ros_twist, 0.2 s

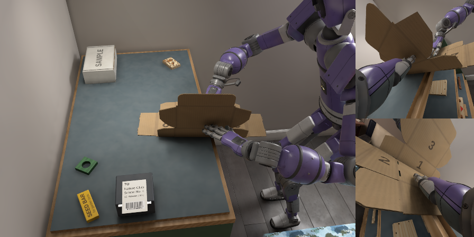R 513 -31 839, 19 24 -95, 55 78 30, 30, tips 55 104 74, 27 143 97, 4 154 101, -18 144 98. L 510 235 921, 23 -32 -92, -53 75 -39, 30, tips 55 -104 74, 25 -143 98, 4 -154 102, -18 -145 98. Base. Camera 772 963 1796, -9 -72 -69, -99 12 0

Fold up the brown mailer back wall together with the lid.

right_twist: {linear: {x: 0.000, y: 0.000, z: 0.000}, angular: {x: 0.00, y: 0.00, z: 0.00}}
right_gripper: {position: 0.015}
right_thumb: {thumb_x: 0.000, thumb_y: 0.000, thumb_z: 0.000}
right_index: {index_x: -0.005, index_y: -0.001, index_z: 0.001}
right_middle: {middle_x: 0.000, middle_y: 0.000, middle_z: 0.000}
right_ring: {ring_x: 0.000, ring_y: 0.000, ring_z: 0.000}
left_twist: {linear: {x: -0.015, y: -0.167, z: -0.014}, angular: {x: 0.27, y: 0.20, z: -0.01}}
left_gripper: {position: 0.031}
left_thumb: {thumb_x: 0.000, thumb_y: 0.000, thumb_z: 0.000}
left_index: {index_x: 0.003, index_y: -0.001, index_z: -0.005}
left_middle: {middle_x: 0.000, middle_y: 0.008, middle_z: 0.005}
left_ring: {ring_x: 0.000, ring_y: 0.000, ring_z: 0.000}
cmd_vel: {linear: {x: 0.000, y: 0.000}, angular: {z: 0.00}}
